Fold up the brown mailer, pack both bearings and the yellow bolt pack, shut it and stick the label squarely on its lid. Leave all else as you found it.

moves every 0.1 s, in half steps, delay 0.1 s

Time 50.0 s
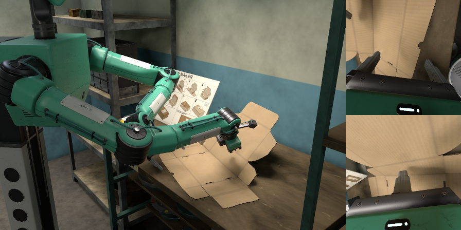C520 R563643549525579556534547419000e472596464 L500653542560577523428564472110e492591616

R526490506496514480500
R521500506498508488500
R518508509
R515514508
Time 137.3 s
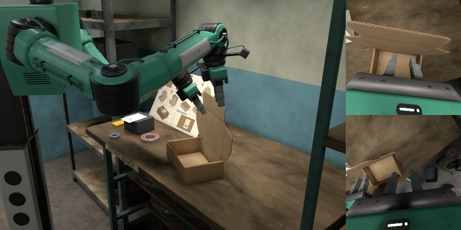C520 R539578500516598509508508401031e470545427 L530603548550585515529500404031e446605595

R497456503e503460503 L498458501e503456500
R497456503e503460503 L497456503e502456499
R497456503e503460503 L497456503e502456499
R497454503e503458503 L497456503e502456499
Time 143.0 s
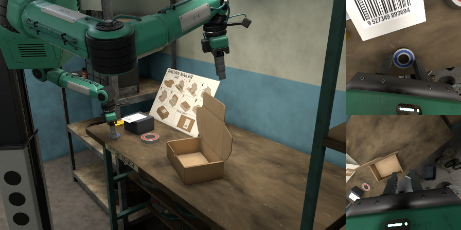C520 R539558501516598509508508401031e469525427 L426664624508600502530499405050e338585656

L497498500500500500490
L500496500500500500490
L500480500
L498460501
L496444501
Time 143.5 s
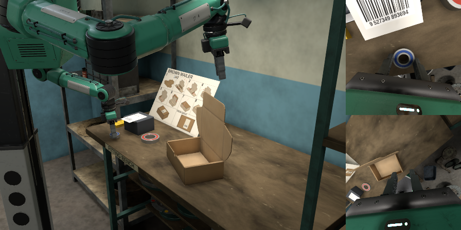C520 R539558501516598509508508401031e469525427 L426659624508600502530499405050e337585657

L498438501
L498460501
hold
hold
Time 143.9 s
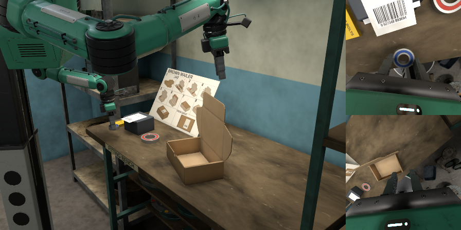C520 R539558501516598509508508401031e469525427 L426651624508600502530499405050e337583659

hold
hold
L497498500
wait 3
L524488501
L555476503
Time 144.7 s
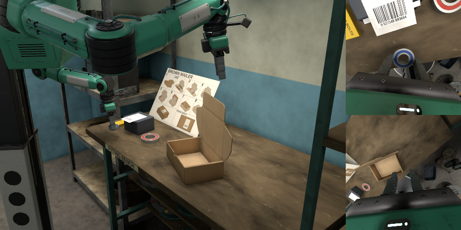C520 R539558501516598509508508401031e469525427 L428650624508600502530499405050e338584658

L584466503
L599462503
L608458500
L615456502505500496500
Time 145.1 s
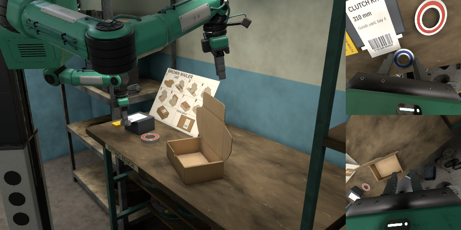C520 R539558500516598509508508401031e469525427 L449642624508600501530499405050e358594656

L608462482
L601464462
L593466442
L585468428
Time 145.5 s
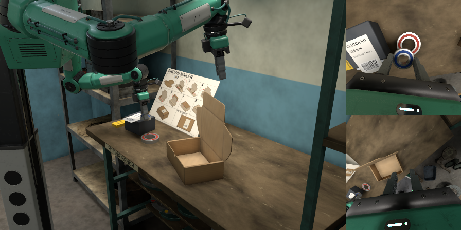C520 R539558501516598509508508401031e469525427 L472635616508600502530500405050e382601648

L582472420
L582472417
L580474419
L578476418
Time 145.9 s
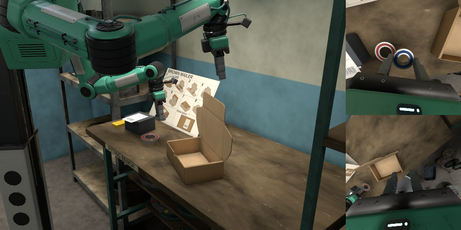C520 R539558500516598509508508401031e469525427 L490630598508600503530500405050e405603634

L571478414
L565480406
L551486399e570478431
L540492393
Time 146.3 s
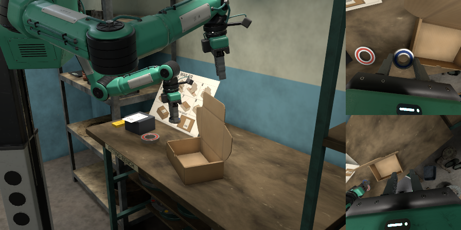C520 R539558500516598509508508401031e469525427 L505626578508600503530500405050e422600618

L532496389
L525500387
L522508387e545470433
L521520395e550466450
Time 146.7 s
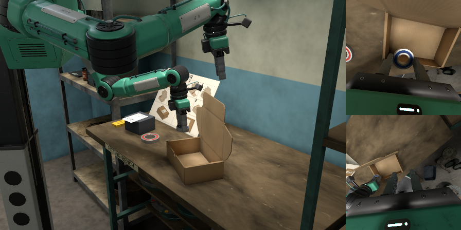C520 R539558500516598509508508401031e469525427 L511627552508600503530500405050e432594602

L516552423499502498500e542472475
L508584454e528482490
L503600482e509492492
L497598497e506494498
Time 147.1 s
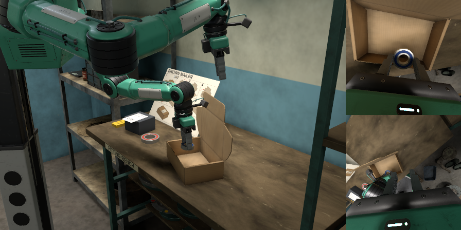C520 R539558500516598509508508401031e469525427 L515644540508600503529501404050e438590597

L494582502e511494507
L495564504e513494502
L498548504
L497536503
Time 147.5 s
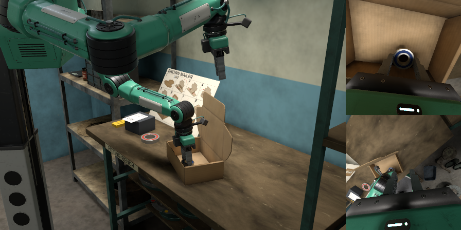C520 R539558500516598509508508401031e469525427 L515659540508600503529500404050e439589598

L497522503
L497510503500500500514
L497504503
L497500503
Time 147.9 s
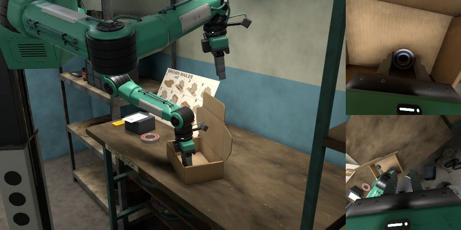C520 R539558500516598509508508401031e469525427 L515663540508600503529500404064e439589597

hold
hold
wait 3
L497496505
hold
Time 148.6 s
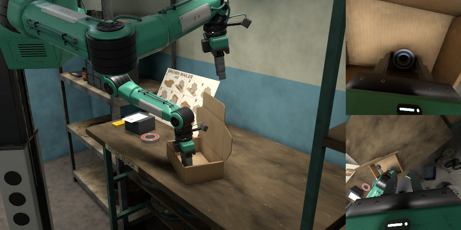C520 R539558500516598509508508401031e469525427 L514663540508600503529500404064e439589597

hold
hold
L497476500
L497452500
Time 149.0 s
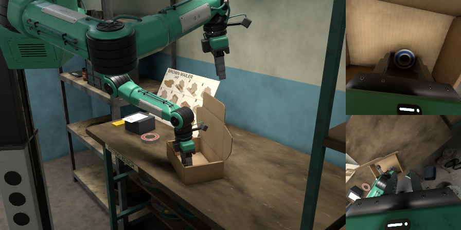C520 R539558500516598509508508401031e469525427 L514661540508600503529500404064e439589598

L497432503
L497420503
L497416503
L498426504
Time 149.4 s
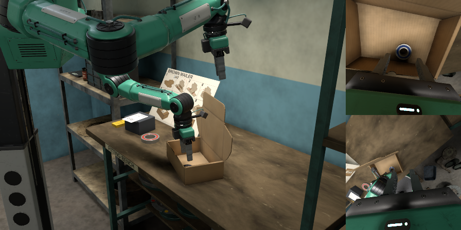C520 R539558500516598509508508401031e469525427 L514645540509600502529500404064e439590600

L500452503
L498478501
L497492500
hold
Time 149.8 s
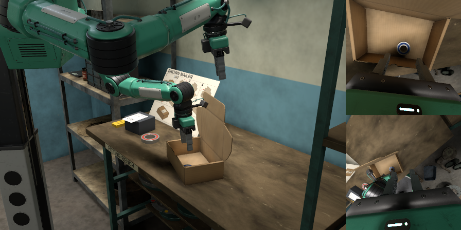C520 R539558500516598509508508401031e469525427 L514638541508600502529500404064e439589601

hold
hold
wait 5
L481496524e492508525
L461492546e476522549
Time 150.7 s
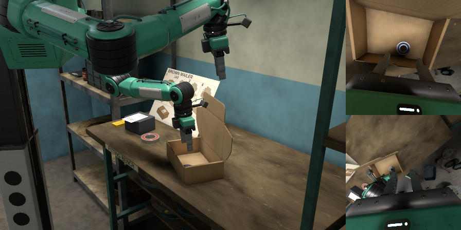C520 R539558500516598510508508401031e469524427 L513638542509600503529500404064e439590603

L445492568
L434490580
L426490589
L423490592
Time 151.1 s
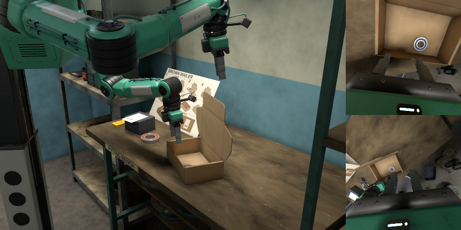C520 R539558501516598509508508401031e469525427 L500636558509600502529499404064e427598619

L423490592
L423490594500498503514
L424492599e432504589
L427494599502496499500
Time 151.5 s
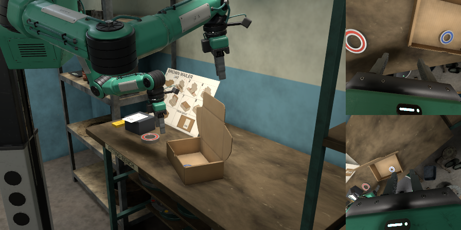C520 R539558500516598510508508401031e469525427 L483634578509600502530499405078e411601637

L429496602503492495500
R497498503 L431498601503488495500
L432498602505486493500
L433498601506486492500
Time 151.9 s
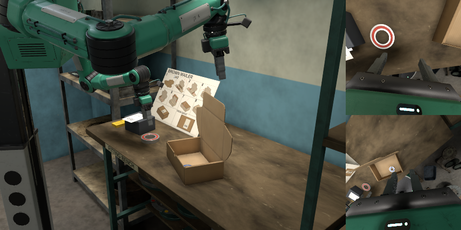C520 R539558501516598509508508401031e469525427 L469633600513599505537500407078e392598656

L433498601506486492500
L433498601505486493500e414450581
L432498602505486493500e414438581
L432500602506484492500e411428578
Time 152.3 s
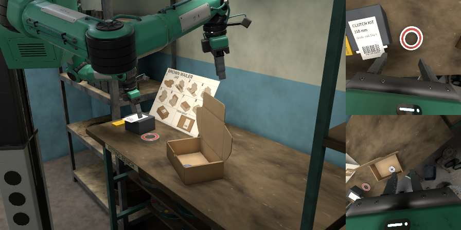C520 R539558501516598509508508401031e469525427 L454633623518598511547501412078e371587674

L432502599505484490500
L434506598504486492500
L437514598506486492500
L437526598506486492500
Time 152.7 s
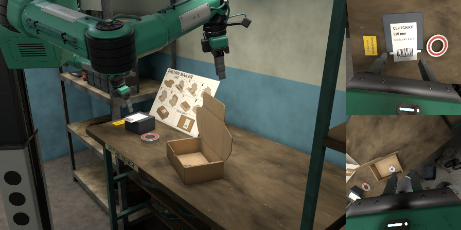C520 R539558501516598509508508401031e469525427 L440634645523596517557501418078e353567689

L441540594506486492500
L446550588506486492500
L458560567506486492500e461478494
L471564543505488493500
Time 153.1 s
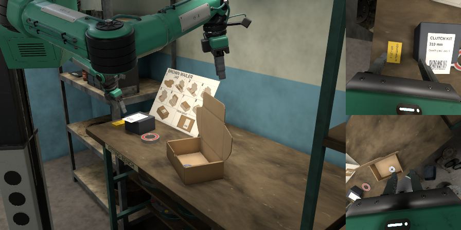C520 R539558501516598509508508401031e469525427 L429645663527594523565500424078e341554692

L484556519502492496500
L495544504
L499524498502500499500
hold
